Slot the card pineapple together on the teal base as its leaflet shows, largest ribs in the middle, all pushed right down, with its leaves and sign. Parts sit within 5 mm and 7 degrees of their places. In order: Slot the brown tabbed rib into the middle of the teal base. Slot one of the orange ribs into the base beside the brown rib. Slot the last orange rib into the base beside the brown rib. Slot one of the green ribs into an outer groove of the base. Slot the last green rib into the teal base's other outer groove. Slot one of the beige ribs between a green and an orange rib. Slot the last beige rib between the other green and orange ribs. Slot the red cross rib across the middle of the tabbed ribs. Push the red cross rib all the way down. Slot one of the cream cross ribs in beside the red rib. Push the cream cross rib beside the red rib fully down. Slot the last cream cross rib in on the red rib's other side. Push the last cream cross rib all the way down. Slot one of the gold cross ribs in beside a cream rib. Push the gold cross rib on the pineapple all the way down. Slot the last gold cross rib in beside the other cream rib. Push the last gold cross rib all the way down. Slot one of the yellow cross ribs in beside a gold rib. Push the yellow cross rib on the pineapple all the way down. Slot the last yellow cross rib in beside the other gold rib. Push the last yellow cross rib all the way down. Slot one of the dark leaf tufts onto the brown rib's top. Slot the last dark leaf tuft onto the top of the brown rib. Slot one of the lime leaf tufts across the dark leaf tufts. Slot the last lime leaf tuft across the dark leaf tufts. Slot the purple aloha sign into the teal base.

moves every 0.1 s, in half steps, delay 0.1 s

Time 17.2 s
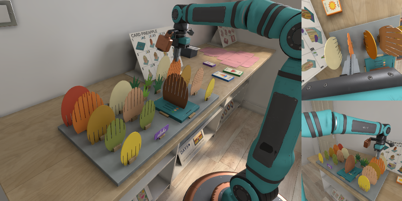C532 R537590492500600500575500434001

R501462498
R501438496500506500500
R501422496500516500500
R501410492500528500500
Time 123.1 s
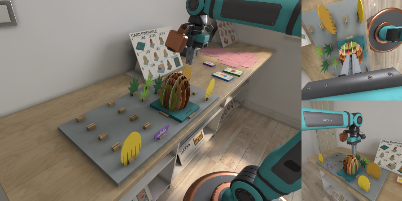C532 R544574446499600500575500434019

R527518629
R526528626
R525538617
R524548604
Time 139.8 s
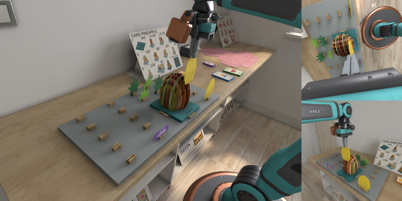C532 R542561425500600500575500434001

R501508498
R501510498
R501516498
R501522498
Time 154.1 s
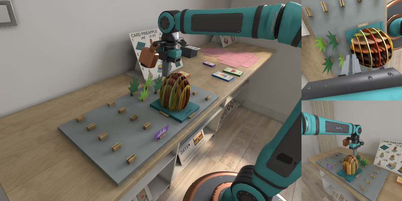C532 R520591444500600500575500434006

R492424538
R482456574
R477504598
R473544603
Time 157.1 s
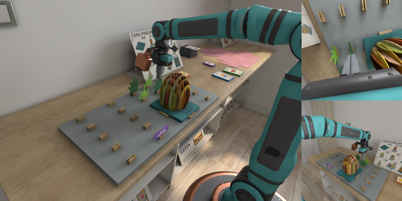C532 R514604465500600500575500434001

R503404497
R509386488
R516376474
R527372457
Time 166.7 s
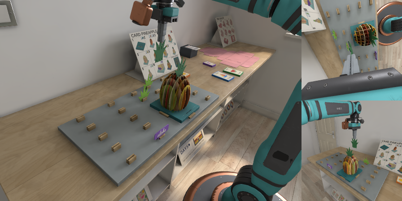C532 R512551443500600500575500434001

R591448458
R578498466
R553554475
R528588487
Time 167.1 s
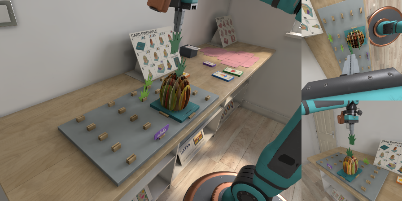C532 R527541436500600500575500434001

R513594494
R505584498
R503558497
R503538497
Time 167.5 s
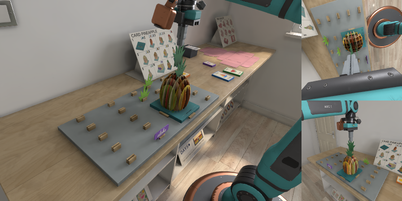C532 R530554435500600500575500434001

hold
R501508498
hold
hold
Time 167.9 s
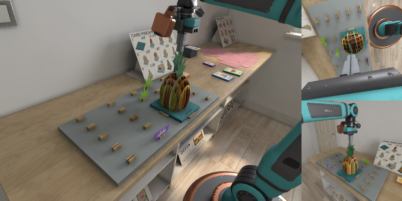C532 R530559435500600500575500434001

hold
R503502499502498501500
R503504499
R503506499
R503508499
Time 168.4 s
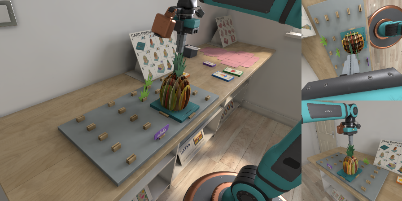C532 R530560435500600501575500434001

R501512498
R501516498
R501522498
R503526499
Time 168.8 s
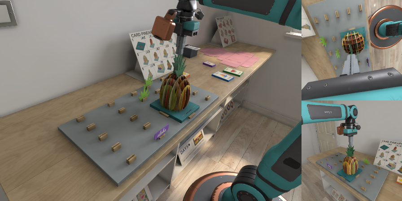C532 R530562435500600501575500434001

R503526499
R503524499
R501522498
R501518498
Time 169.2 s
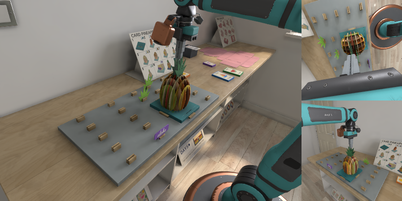C532 R530567435500600501575500434001

R501514498
R503510499
hold
hold
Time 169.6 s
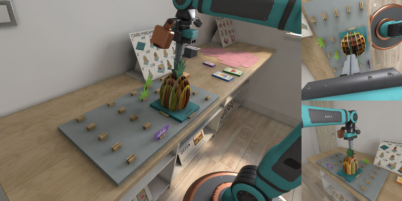C532 R530569435500600501575500434001

hold
R501500498500500500510
R501500498500500500507
hold
hold
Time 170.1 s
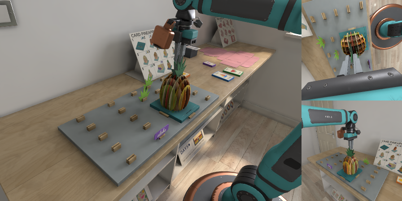C532 R530569435500600501575500434006

R503490499
R503478499
R503464499
R501454498
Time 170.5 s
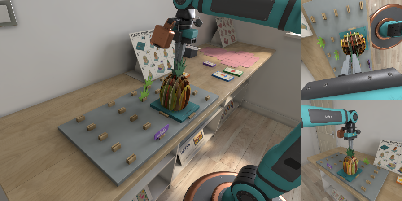C532 R530568435500600501575500434006

R489448500
R471446502
R444462506
R415496510
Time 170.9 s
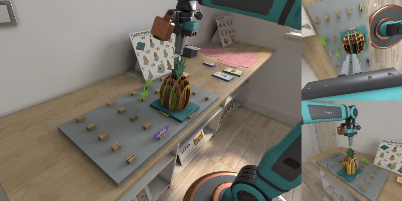C532 R529561435500600501575501434006

R395532511500500500514
R388560512
R392578512
R399590510
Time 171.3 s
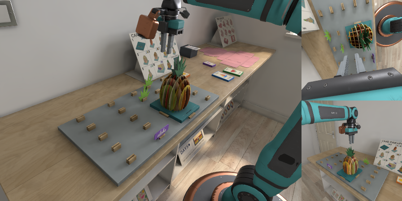C532 R512565438500600501575500434020

R408600509
R417608509499500502500
R433614506
R451618505
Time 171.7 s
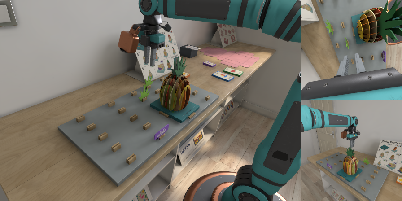C532 R499578439501600501575500434020

R471606502
R487590501
R496566499
R500544500
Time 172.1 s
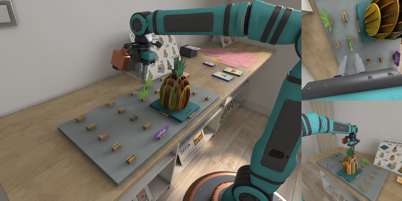C532 R492596440500600500575500434020

R503526499
hold
hold
hold
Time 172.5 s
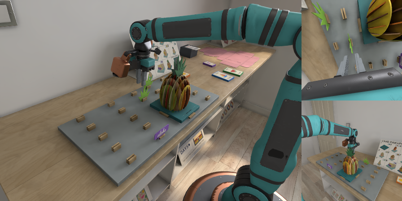C532 R492602440500600500575500434020

hold
R503516499
R503534499
R502552501
R502558501
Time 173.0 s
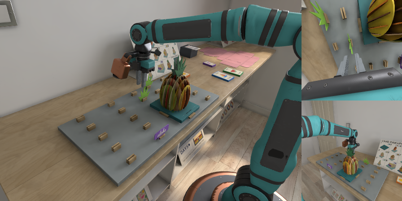C532 R492605440500600500575500434020

R503552499
R503544499
R503528499
R503518499
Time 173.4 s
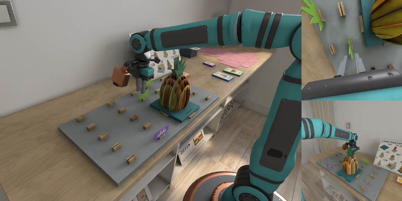C532 R492613440500600500575500434020

hold
hold
hold
R503498499500500500480
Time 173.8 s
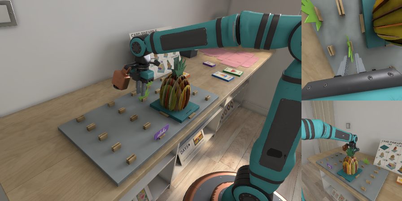C532 R492616440500600500575500434020

hold
hold
hold
R502492501
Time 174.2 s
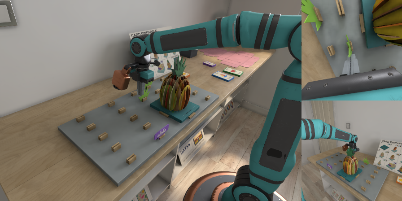C532 R492616440500600500575500434001

R502472501
R502450501500502500500
R503430499500510500500
R503422499500522500500
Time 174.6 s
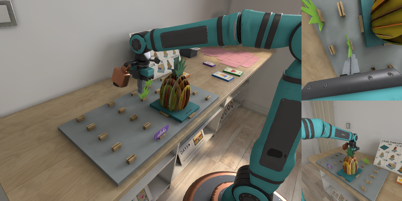C532 R492610440500600500574500433001

R507414498500534500500
R510408497500542500500
R513404499502546501500
R519402496502548501500
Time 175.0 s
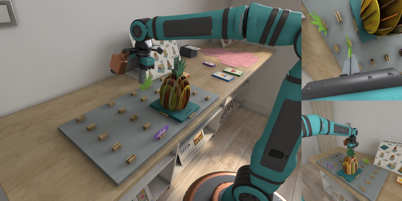C532 R493598440500600500562500422001

R521400495500550500500
R525400497500550500500
R527402498500550500500
R529404496500550500500
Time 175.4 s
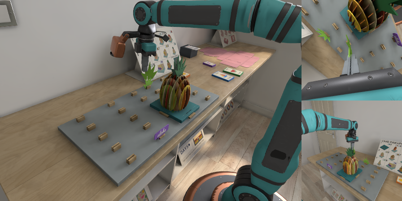C532 R496583440500600500539500408001

R534404496500550500500
R536404495500550500500
R541406494500548500500
R543408493500548500500
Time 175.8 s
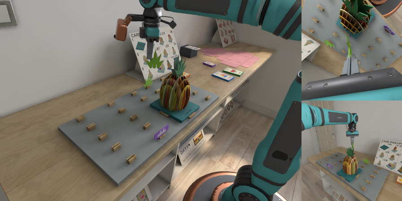C532 R500568439500600500512500401001

R546410492500550500500
R548410493500550500500
R552412492500550500500
R557416492500550500500
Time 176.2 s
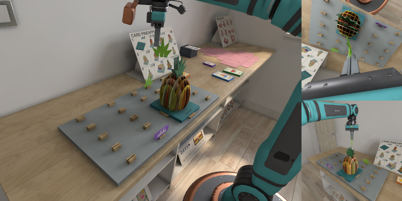C532 R507554438500600500485500401001

R563422492500550500500
R568432490500550500500
R573458490500548500500
R573490490501548498500
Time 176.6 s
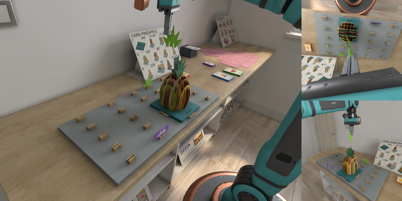C532 R518542437499600500456500410001

R557530492501546498500
R539558494501542498500
R520570497500530500500
R510568497
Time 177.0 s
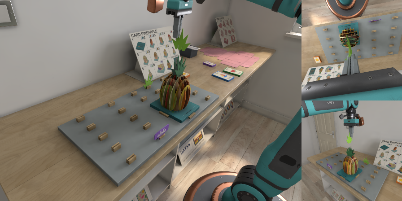C532 R525549436500600500436500423001

R505552498
R503534499
R501518498
hold
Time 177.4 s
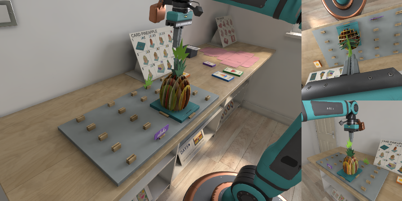C532 R526556436500600500434500425001

hold
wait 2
R503502499
R503508499
R503514499
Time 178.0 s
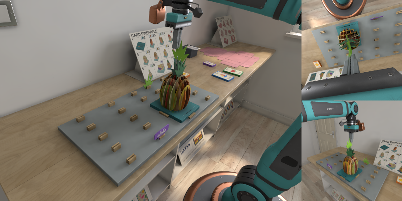C532 R526556436500600500434500425001

R503520499
R503524499
R503528497
R501532496
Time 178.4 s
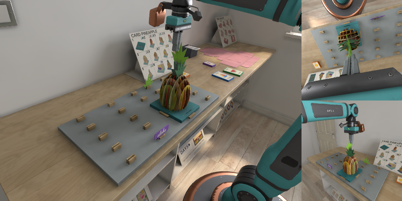C532 R526559436500600500434500425001

R501534498
R501534498
R503532499
R503530499
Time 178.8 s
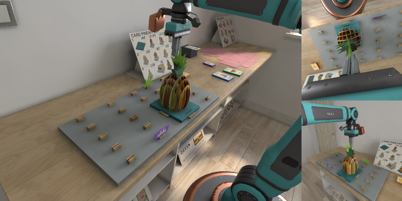C532 R526566436500600500434500425001

R503528499
R501524498
R501518498
hold
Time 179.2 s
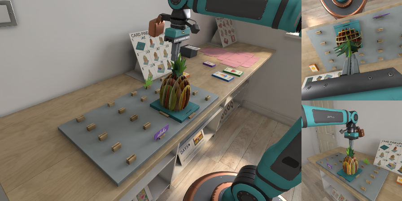C532 R526570436500600500434500425001

hold
hold
hold
hold
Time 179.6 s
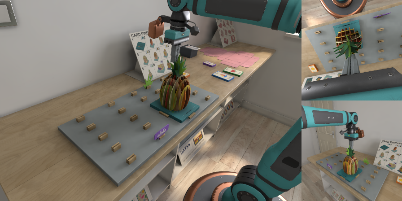C532 R526571436500600500434500425001

R503500499500500500510
R503500499500500500507
hold
hold
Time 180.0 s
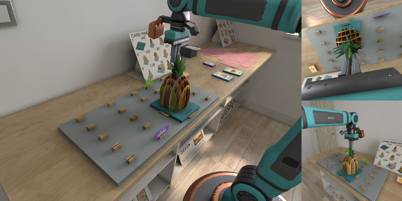C532 R526571436500600500434500425006

R501490498
R501478498
R501454498
R501428498
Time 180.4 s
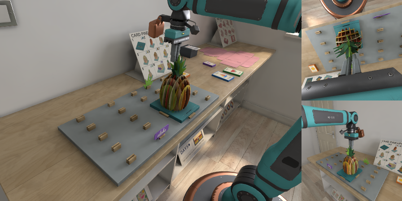C532 R526570436500600500434500425006

R500414500500494500500
R499414504500484500500
R489430517500472500500
R474448533500460500500
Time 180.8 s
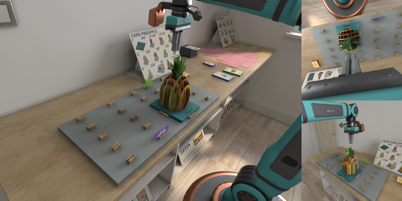C532 R525556436500600500439500420006

R461474549500454500514
R453496559500450500500
R451518560500450500500
R451532560500448500500
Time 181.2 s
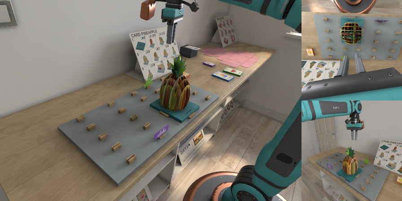C532 R518554445500600500462500408020

R453542559500448500500
R457548556502448501500
R459552555502448501500
R461556551500448500500
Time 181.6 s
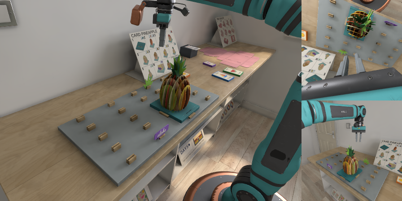C532 R512560453500600500486500401020

R461560549500448500500
R462564548500448500500
R465566545500450500500
R467568541500450500500
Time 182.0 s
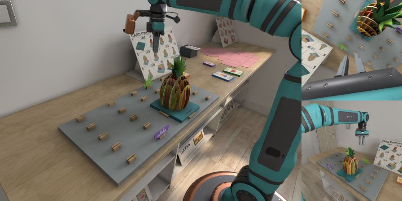C532 R505571462500600500518500402020

R470572538499448502500
R471574536501448503500
R474576533501448503500
R478578530502448501500
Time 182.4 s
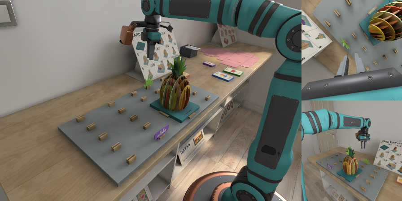C532 R501582468500600500542500409020

R482578523500450500500
R486576518500452500500
R493568512500458500500
R495558507500466500500
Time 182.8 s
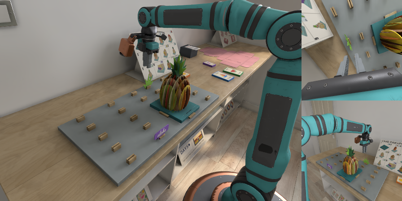C532 R497594471500600500565500424020

R499544504500474500500
R499530502
R502516501
hold
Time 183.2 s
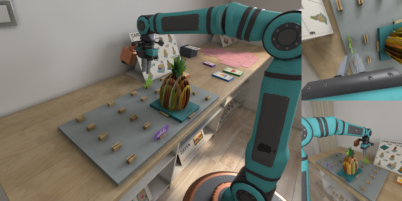C532 R497601472500600500575500433020

hold
hold
hold
R503516499
R503534499
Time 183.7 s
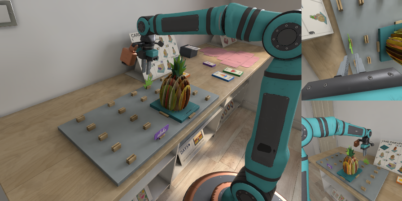C532 R497602472500600500575500434020

R503552499
R503558499
R501554498
R503544499
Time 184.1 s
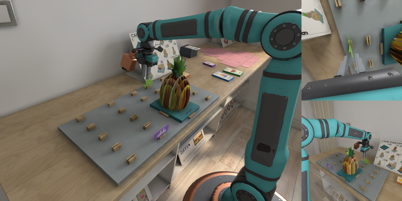C532 R497610472500600500575500434020

R501530498
R503518499
hold
hold
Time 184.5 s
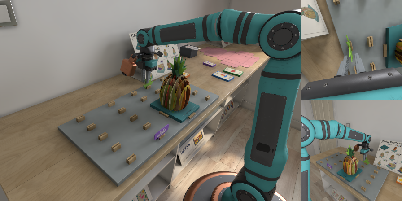C532 R497616472500600500575500434020

hold
R503498499500498500480
hold
hold
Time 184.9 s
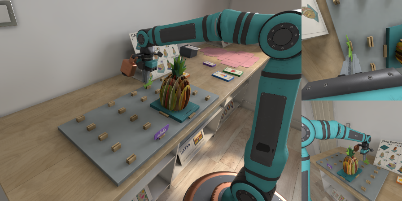C532 R497616472500600500575500434001

hold
R501484498
R501462498
R503438499500506500500
R505426498502516501500
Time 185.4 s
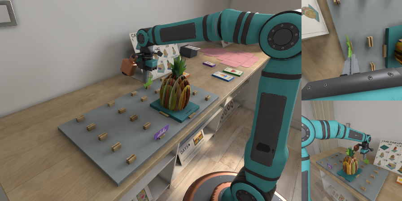C532 R497613472500600500575500434001

R508418495500528500500
R511410489500538500500
R515406484500546500500
R521404480500550500500
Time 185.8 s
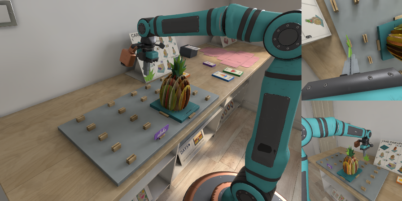C532 R498602472500600500567500426001

R524404477500550500500
R528404472500550500500
R531406469500550500500
R532408467500550500500
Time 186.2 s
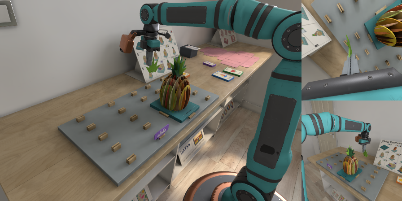C532 R501587468500600500545500410001

R535410464500550500500
R538410463500550500500
R539414461500550500500
R541414460500552500500
